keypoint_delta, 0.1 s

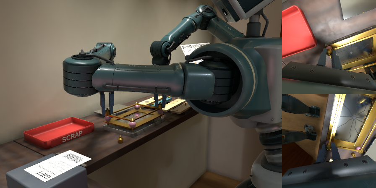R 70 268 967, -1 100 0, -98 0 20, 16. L -125 268 895, -1 100 1, 95 1 32, 17. Base. Camera 1191, 0 23 97, 100 2 0

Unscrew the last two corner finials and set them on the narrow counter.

R500500499484500511516500492 L500500500483500501521500500 B500500500
